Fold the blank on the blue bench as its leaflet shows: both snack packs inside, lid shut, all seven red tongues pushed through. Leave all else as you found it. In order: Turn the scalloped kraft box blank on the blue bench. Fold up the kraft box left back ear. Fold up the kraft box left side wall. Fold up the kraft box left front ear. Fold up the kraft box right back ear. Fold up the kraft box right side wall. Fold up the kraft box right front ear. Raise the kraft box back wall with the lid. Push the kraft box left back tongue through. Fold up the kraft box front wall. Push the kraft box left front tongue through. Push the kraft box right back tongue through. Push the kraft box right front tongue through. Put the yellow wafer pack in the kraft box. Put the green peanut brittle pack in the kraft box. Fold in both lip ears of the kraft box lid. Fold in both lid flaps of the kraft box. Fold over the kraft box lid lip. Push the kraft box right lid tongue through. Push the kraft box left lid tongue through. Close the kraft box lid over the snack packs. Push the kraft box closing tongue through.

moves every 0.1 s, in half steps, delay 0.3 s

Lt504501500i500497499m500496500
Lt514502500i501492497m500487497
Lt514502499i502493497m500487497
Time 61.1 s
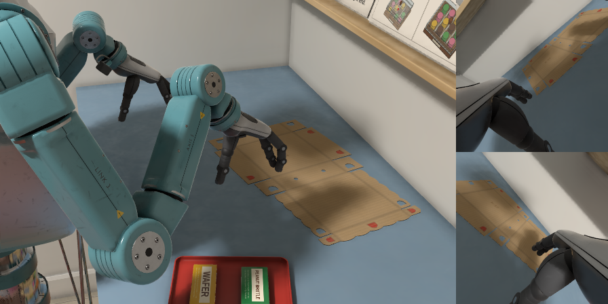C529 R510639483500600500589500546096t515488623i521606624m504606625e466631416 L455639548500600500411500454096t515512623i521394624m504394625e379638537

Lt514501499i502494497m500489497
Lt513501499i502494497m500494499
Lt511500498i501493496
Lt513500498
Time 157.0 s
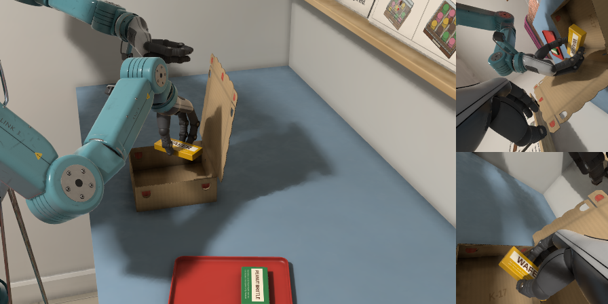C529 R474646523500600500553499585035t515523624i521572625m504573625e439620437 L478605550598517493507505600027t515474624i521432625m504432625e376584620

R498578499
R498546499
R498530499
R500526500
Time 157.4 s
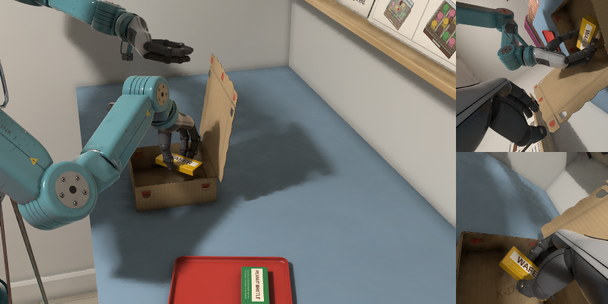C529 R474658523500600500553500585035t515523624i521572625m504573625e436622436 L478605551598517493507505600027t515474624i521432625m504432625e376584620

R500516500
hold
hold
hold
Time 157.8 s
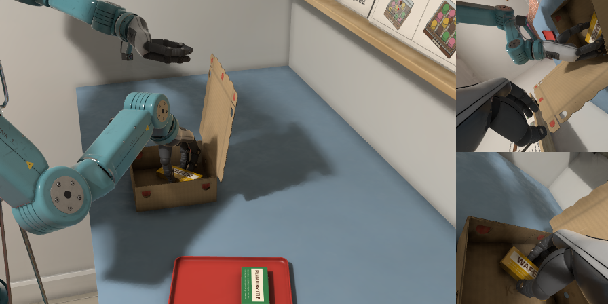C529 R474664523500600500553500585035t515523624i521572625m504573625e433624436 L478605551598517493507505600027t515474624i521432625m504432625e376584620

hold
Rt500506499i499496500m500498500
Rt501500500i500499500m500499500
Rt500499500i500501500m500501500
Rt500499500i500501500m500502500
Rt500498500i500502500m500503500
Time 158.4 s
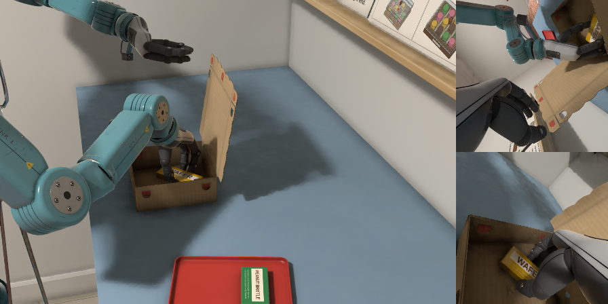C529 R473664523500600501553499585035t515522624i521573625m504573625e433624436 L478605551598517493507505600027t515474624i521432625m504432625e376584620

Rt500498500i500503500m500503500
Rt500497500i500503500
Rt500497500
Rt500497500
hold
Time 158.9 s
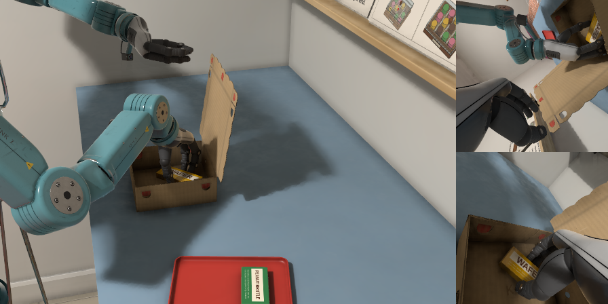C529 R474664523500600501553499585042t515519624i521576625m504577625e433624436 L478605551598517493507505600027t515474624i521432625m504432625e376584620

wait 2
R500476500t500495500i500505500m501505500
R500448500t500493500i500508500m501508500
R497422495
R494412485499504502500i500503500m500503500e526480491
R499436452499526502500
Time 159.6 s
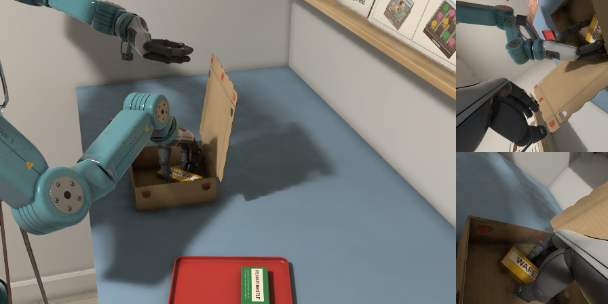C529 R473662523500600501553499585048t515515624i521578626m504578625e433624436 L478605551598517493507505600027t515474624i521432625m504432625e376584620

R506472416499548502500t500499500
R507492399499560502500
R508496394500564500500
R508498394500564500500
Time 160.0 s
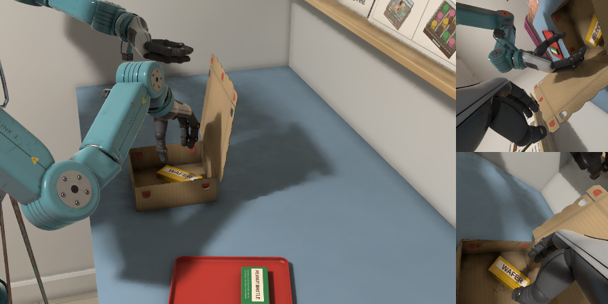C529 R473646518500600500560499580060t515509624i521585626m504585625e437621433 L478605551598517493507505600027t515474624i521432625m504432625e376585620

R508498394497564500500
R510498393497566500500
R513500395499562502500
R529504401499544502500
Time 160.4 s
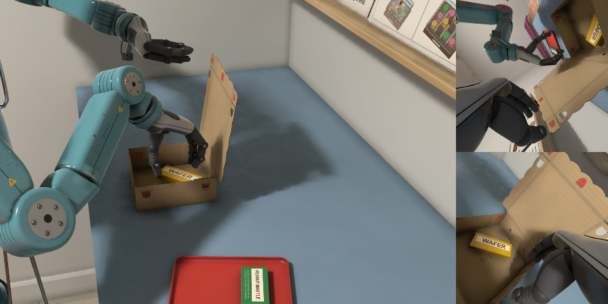C529 R475645497500600501588499547061t515509624i521585626m504585625e430625421 L478605551598517493507505600027t515474624i521432625m504432625e376584620

R548506409497526500500e497484451
R562510414497512500500
R567510418500506500500
R567510418500504500500
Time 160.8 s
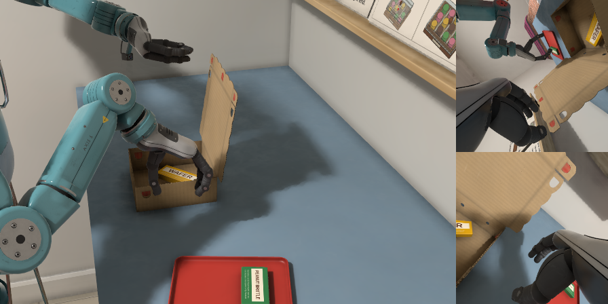C529 R479644475500600501600500507061t515509624i521585626m504585625e424626413 L478605551598517493507505600027t515474624i521432625m504432625e376584620

R567510418498504499500
R567510418498506499500
R567510418
R567508418500504500500
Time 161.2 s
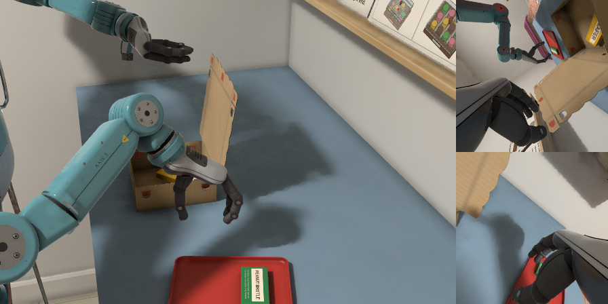C529 R493647457499600500600501501061t515509624i521585626m504585625e425621403 L478605551598517493507505600027t515474624i521432625m504432625e376584620

R563508425500504500500
R539506454
R514502483500502497500
hold
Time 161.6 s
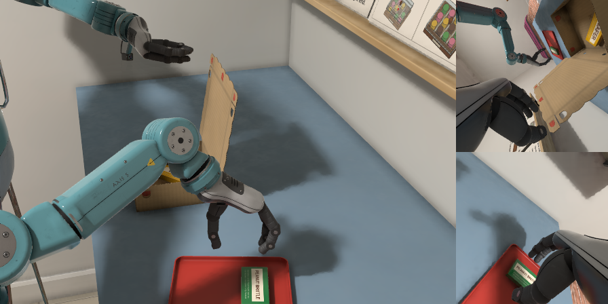C529 R507649440499600500600501497061t515509624i521585626m504585625e427616397 L478605551598517493507505600027t515474624i521432625m504432625e376584620

hold
R499500502
R497520500500498500500
R497556500500494500500
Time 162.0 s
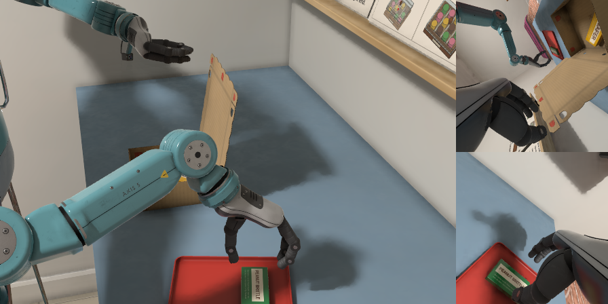C529 R513649434500600500600500496061t515509624i521585626m504585625e428614396 L478605551598517493507505600027t515474624i521432625m504432625e376584620

R497574500500494500500
R498562499500496500500
R498536499
R497516500
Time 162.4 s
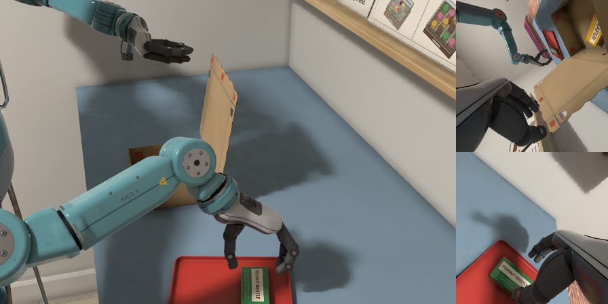C529 R512655434500600500600500498061t515509624i521585626m504585625e426616396 L478605551598517493507505600027t515474624i521432625m504432625e376584620

hold
hold
Rt500503500i500498500m500497500
Rt500509500i500492500m500492500
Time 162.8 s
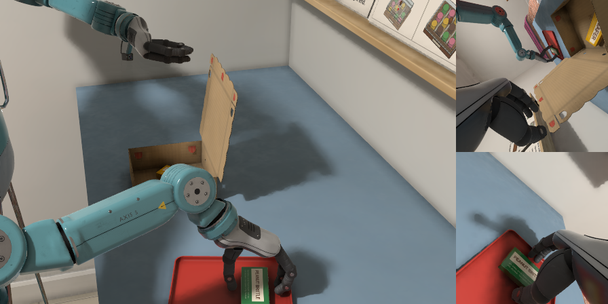C529 R512664434500600500600500500061t515509624i521585626m504585625e424618397 L478605551598517493507505600027t515474624i521432625m504432625e376584620

Rt500512500i500488500m500488500
Rt500502500i500499500m500499500
Rt500506499i500497499m500498499
Rt501510498i500494499m500497499
Rt501513498i499491499m500495499
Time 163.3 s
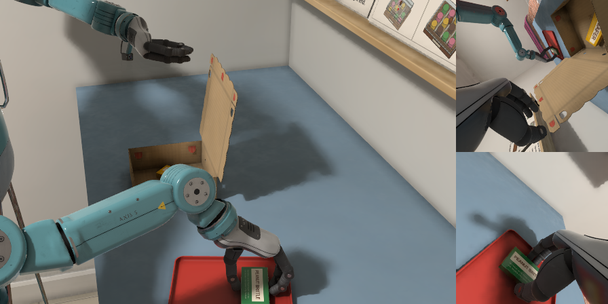C529 R512664434500600500600500499043t515517624i521576626m504576625e424618397 L478605551598517493507505600027t515474624i521432625m504432625e376584620

hold
Rt501512499i500492499m500495500
Rt501512498
Ri500491499m500495499
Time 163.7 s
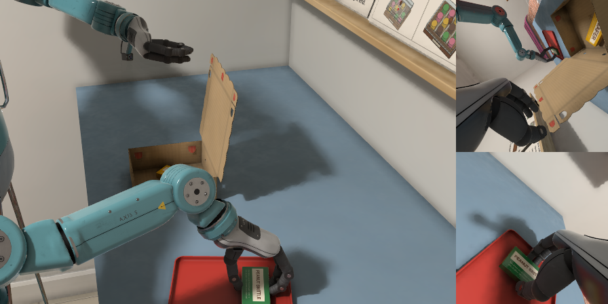C529 R512664434500600500600500499041t515520624i521575625m504576625e424618397 L478605551598517493507505600027t515474624i521432625m504432625e376585620

Rt500512498
R500490500
R501470498e508486488
R494446508
R475430523
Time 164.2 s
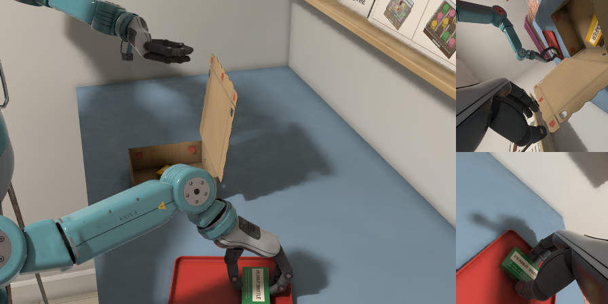C529 R512663434500600500600500499040t515520624i521575625m504575625e424618397 L478605551598517493507505600027t515474624i521432625m504432625e376585620

R458432543500494500500
R447454560500484500500
R442476571500476500500
R440486577500472500500
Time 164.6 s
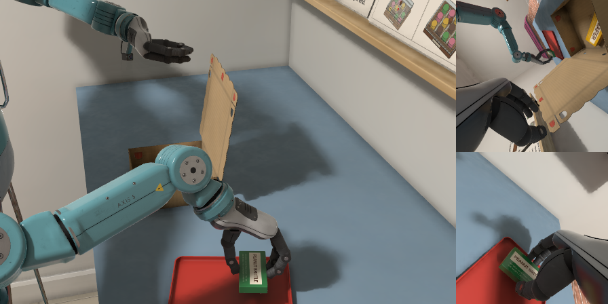C529 R510653436500600500600500499040t515519624i521575626m504575625e425615395 L478605551598517493507505600027t515474624i521432625m504432625e376584620

R437490580502470501500
R437492580500468503500
R440492580499468502500
R440490580500468500500
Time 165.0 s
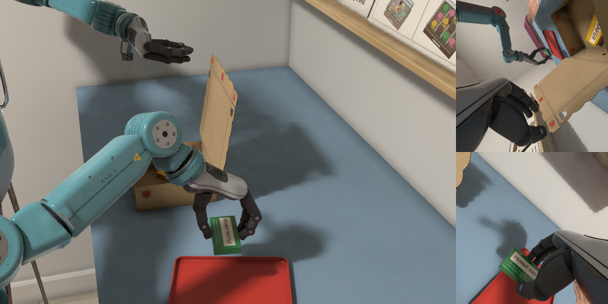C529 R498646450501600500599499515040t515520624i521575626m504575625e424617395 L478605551598517493507505600027t515474624i521432625m504432625e376585620

R441490581502466501500
R446492585502460501500
R453496589502454501500
R461498593500448500500
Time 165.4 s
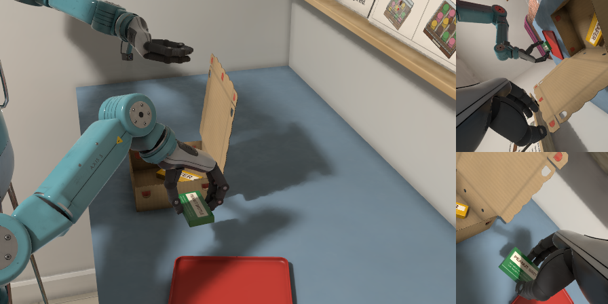C529 R484644467501600500593499537040t515519624i521575626m504575625e424619399 L478605551598517493507505600027t515474624i521432625m504432625e376585620

R465500594500444500500
R468502596502446501500
R472508595502460501500
R477514596502480501500
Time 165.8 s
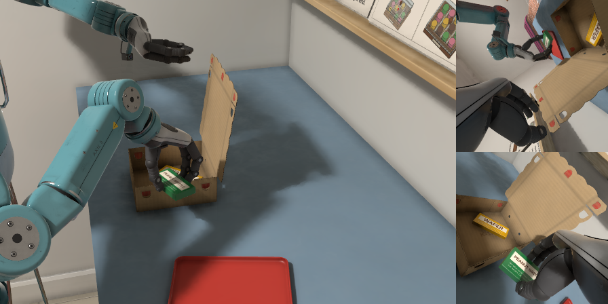C529 R473643486500600500576500566040t515519624i521575626m504575625e428621407 L478605551598517493506505600027t515474624i521432625m504432625e376584620

R482514574
R492508538
hold
hold
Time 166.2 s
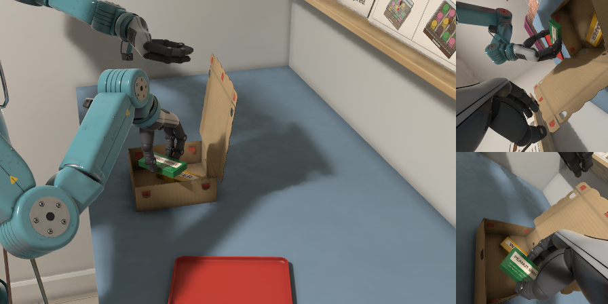C529 R467645506500600500553500585040t515519624i521575626m504575625e433622421 L478605551598517493506505600027t515474624i521432625m504432625e376584620

hold
R498546499
R498586499
R500578497
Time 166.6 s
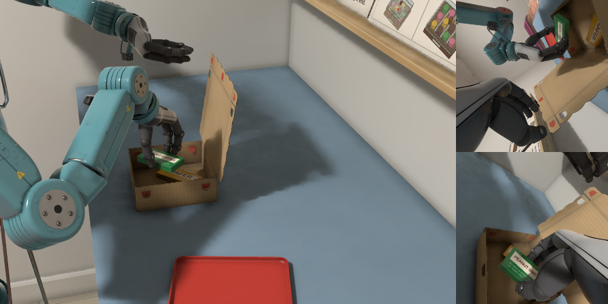C529 R466646511500600500553500585040t515519624i521575626m504575625e433623425 L478605550598517493507505600027t515474624i521432625m504432625e376584620

R501546498
R500530500
R500526500
R498516499
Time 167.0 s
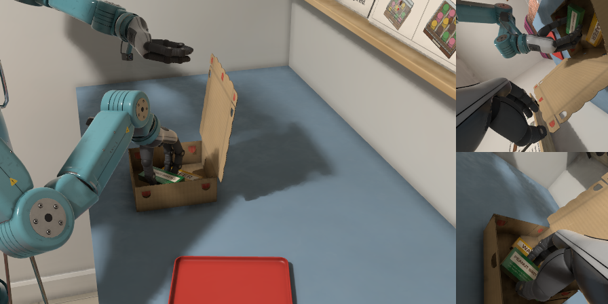C529 R466659511499600500553500584040t515519624i521575626m504575625e429626424 L478605550598517493507505600027t515474624i521432625m504432625e376584620

hold
hold
hold
Rt500507499i500496499m500498500
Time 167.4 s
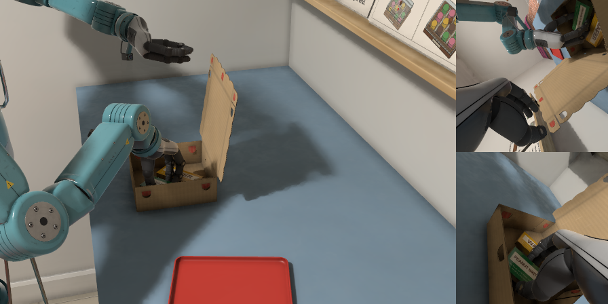C529 R466664511500600501553499585040t515519624i521574626m504575625e427627423 L478605551598517493507505600027t515474624i521432625m504432625e376584620

Rt500499500i500499500m500499500
Ri500501500m500501500
Rt500499500i500502500m500502500
Rt500499500i500503500m500503500
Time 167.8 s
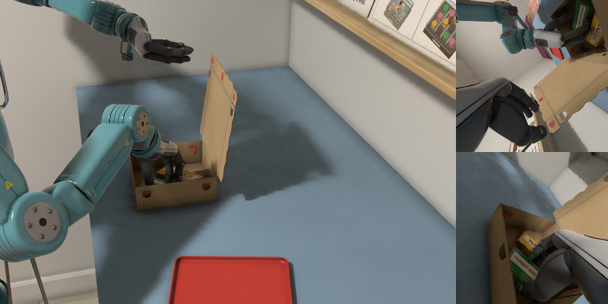C529 R466664510500600501554500584040t515519624i521575626m504575625e427627423 L478605551598517493507505600027t515474624i521432625m504432625e376584620

Rt500498500i500503500m500503500
Rt500496500i500504500m500505500
Rm500505500
Rm500503500
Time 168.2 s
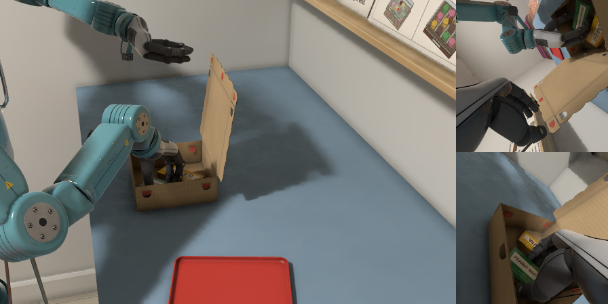C529 R466664510500600500554500584045t515517624i521577626m504576625e427627423 L478605551598517493507505600027t515474624i521432625m504432625e376584620

hold
hold
hold
R502476501t500506500i500494500m500495500 L506500502498504499500
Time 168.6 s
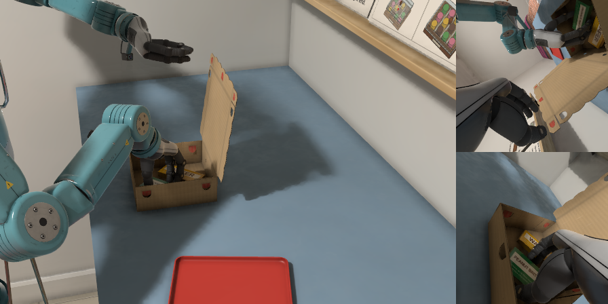C529 R466664510500600500554500584052t515513624i521580626m504581625e427627423 L478605551598517493507505600027t515474624i521432625m504432625e376584620

R502450501t500512500i500489500m500489500 L513502506498508499500
R500422500t500512500i500488500m500488500 L518502507498508499500
R500406494t500504500i500494500m500495500 L516502506498508499500
R507408470506508500500t500503500i500497500m500496500 L515502504499508502500
R515422442510514501500t501504499i500496499m500498500 L515504504499506502500
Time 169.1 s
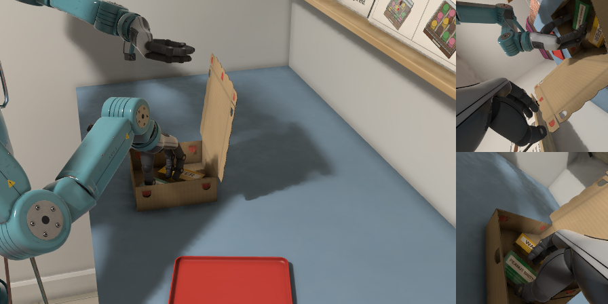C529 R466659511500600501554500584042t515518625i521575626m504576625e429626423 L479605551598516490509505599027t515474624i521432625m504432625e377584620

R518430423513518503500t500501500i500499500 L510502503500504500500
R519432419516520503500t500504499i500497499
R522438419521526500500t500499500i500501500
R525442421529530496500
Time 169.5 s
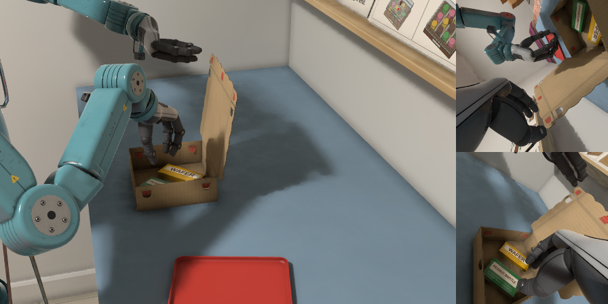C529 R468640505500600504558496581028t515525624i521567625m504569625e433622420 L483606552597516484515506599027t515474624i521432625m504432625e380583620

R526448423542538491500
R528456430551544486500
R528462440551540480500
R526466451540528474500
